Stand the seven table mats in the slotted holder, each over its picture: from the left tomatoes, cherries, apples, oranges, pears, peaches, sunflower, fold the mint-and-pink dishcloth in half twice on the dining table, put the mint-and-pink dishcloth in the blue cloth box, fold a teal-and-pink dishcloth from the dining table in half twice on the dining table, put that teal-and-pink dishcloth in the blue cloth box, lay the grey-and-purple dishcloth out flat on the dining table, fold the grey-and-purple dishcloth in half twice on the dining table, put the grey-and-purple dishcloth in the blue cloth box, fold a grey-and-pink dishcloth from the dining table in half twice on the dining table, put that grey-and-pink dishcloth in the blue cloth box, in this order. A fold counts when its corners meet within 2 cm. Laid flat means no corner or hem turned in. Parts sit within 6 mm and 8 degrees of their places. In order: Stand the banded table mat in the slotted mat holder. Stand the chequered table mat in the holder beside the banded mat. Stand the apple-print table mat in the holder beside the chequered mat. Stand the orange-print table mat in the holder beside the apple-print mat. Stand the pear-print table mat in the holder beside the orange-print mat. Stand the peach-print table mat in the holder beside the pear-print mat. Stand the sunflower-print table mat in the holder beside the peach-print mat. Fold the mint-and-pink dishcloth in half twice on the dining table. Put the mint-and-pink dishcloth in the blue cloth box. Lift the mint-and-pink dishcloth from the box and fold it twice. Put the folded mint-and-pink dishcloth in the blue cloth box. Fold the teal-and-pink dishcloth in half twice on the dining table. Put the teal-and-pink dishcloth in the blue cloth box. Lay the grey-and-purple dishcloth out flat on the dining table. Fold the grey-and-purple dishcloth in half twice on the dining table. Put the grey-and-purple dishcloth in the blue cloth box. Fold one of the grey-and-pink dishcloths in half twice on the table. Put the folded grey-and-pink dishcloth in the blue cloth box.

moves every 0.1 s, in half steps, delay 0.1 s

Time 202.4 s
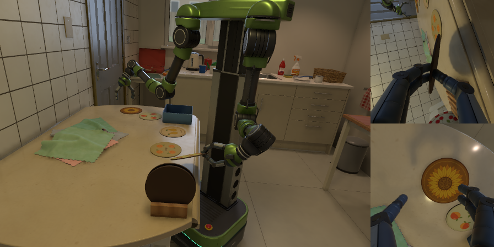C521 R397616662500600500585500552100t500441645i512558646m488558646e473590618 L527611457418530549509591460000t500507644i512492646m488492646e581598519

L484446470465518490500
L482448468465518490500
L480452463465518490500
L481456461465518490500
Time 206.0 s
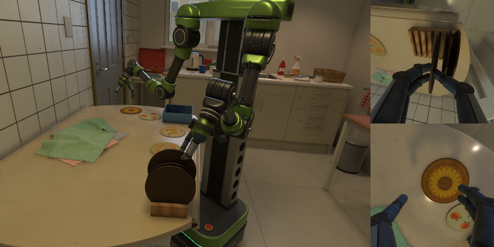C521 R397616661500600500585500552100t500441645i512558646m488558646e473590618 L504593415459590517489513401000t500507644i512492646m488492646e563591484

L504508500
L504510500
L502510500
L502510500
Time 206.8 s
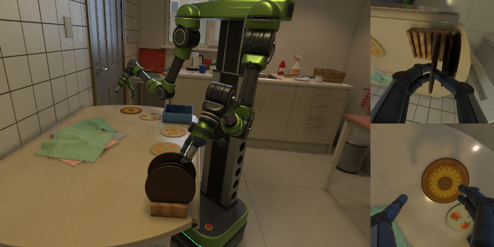C521 R397616662500600500585500552100t500441645i512558646m488558646e473590618 L504596415459590517489513401000t500507644i512493646m488492646e564592485

hold
L502502500
L502504502
L502508502498500500500
L503510504
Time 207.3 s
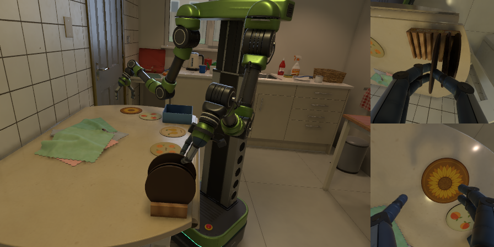C521 R397616661500600500585500552100t500441645i512558646m488558646e473590618 L504596415459590517489513401000t500507644i512493646m488492646e564592486

L503510504496500500500
L503508504
hold
L502502500
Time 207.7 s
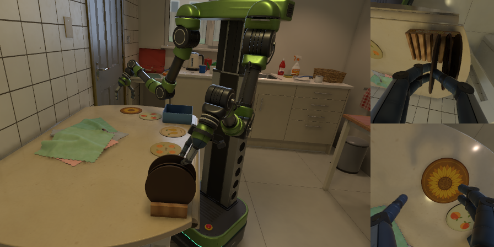C521 R397616662500600500585500552100t500441645i512558646m488558646e473590618 L504598416459590515489512401000t500507644i512493646m488492646e565593487

hold
hold
hold
Lt500493497i500505496m500505496
Lt500519502i500490498m500490498
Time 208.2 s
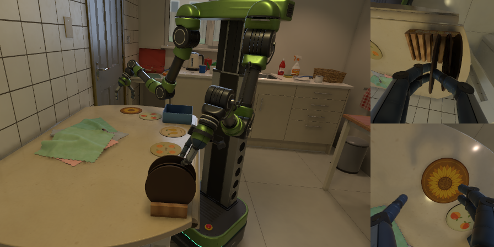C521 R397616661500600500585500552100t500441645i512558646m488558646e473590618 L504598416459590515489512401000t500507644i512492646m488492646e565593487

Lt500521502
Lt500522502i500490498m500490498
Lt500505501i500488501m500488501
Lt500493500i500493502m500493502
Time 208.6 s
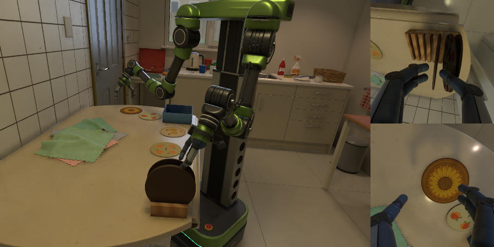C521 R397616662500600500585500552100t500441645i512558646m488558646e473590618 L504598416459590515489512401026t500525646i512483644m488483643e565593488

Lt500491501
Li500500502m500500502
hold
hold
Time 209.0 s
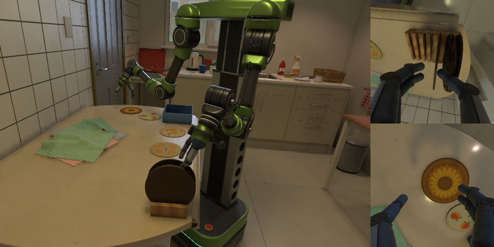C521 R397616661500600500585500552100t500441645i512558646m488558646e473590618 L504598416459590515489512401023t500517647i512477647m488477646e565593487

hold
hold
R503498490500498500500 L502496500
R505498478500496500500 L504492500
R506500452500490500500 L506484499
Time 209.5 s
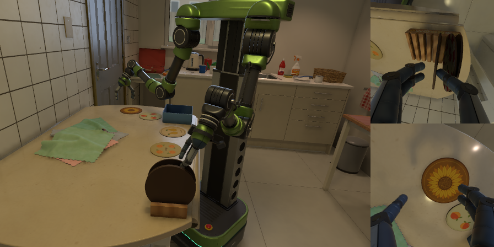C521 R397616660500600500585500553100t500441645i512558646m488558646e474590617 L504598416459590515489512401022t500517647i512478647m488478647e565593487

R506500430500486500500 L508478499
R507500406500480500500 L508472499
R509500392500478500500 L508470499
R508502382500476500500 L510466499
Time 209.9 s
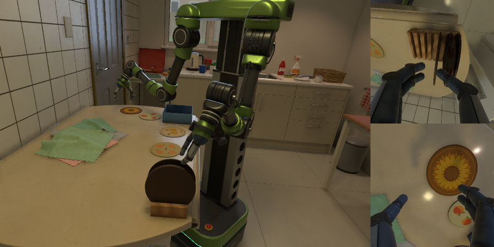C521 R397616646500600501579500562100t500441645i512558646m488558646e477593611 L505594416459590515489511401022t500517647i512478647m488478647e564592485

R511502380500476500500 L510464499
R511502380500476500500 L510466499
R510500382498476500500 L508472501
R508500382498476500500 L506478501
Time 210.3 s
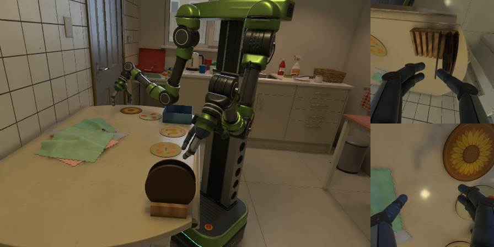C521 R399617625500600501569499572100t500441645i512558646m488558646e482596603 L506588416459590515489511401022t500517647i512478647m488478647e563591483

R508502382498476500500 L506484501
R508502382500476500500
R510502382500476500500
R510500382498476500500
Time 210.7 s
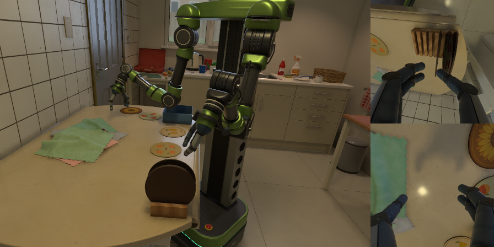C521 R400617605500600502558499581100t500441645i512558646m488558646e486597598 L507586416459590515489511401022t500517647i512478647m488478647e563591482

R512502383498476500500
R512502383498476500500
R514502383498476500500
R516502383498476500500
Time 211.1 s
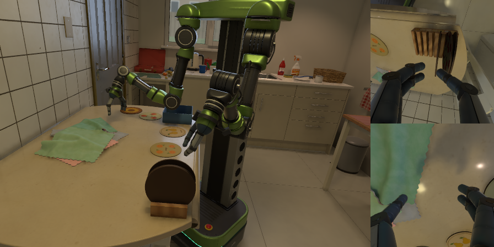C521 R401618585500600501546499589100t500441646i512558646m488558646e488597594 L507586416459590515489512401022t500517647i512478647m488478647e563591482

R518502383498476500500
R518502381498476500500
R520502384498476500500
R522502384498476500500
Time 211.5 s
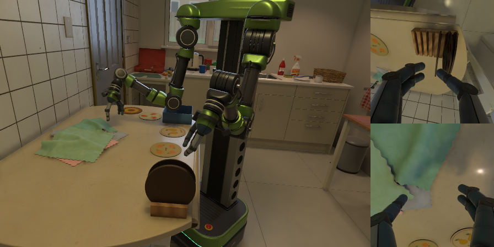C521 R404618564500600501533499595100t500441645i512558646m488558646e488597591 L507586416459590515489512401022t500517647i512478647m488478647e563591482

R524502384500476500500
R526502384498476500500
R528502385498476500500
R530502387498476500500
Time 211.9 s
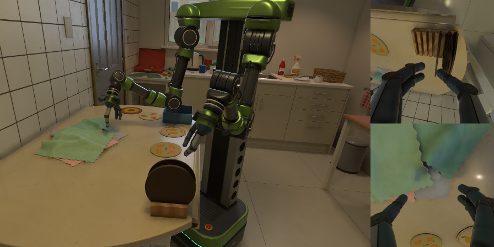C521 R408619544500600502519498598100t500441645i512558646m488558646e486597587 L507586416459590515489512401022t500517647i512478647m488478647e563591482

R530502387498478500500
R532502387498478500500
R534502387498478500500
R538502388500476500500
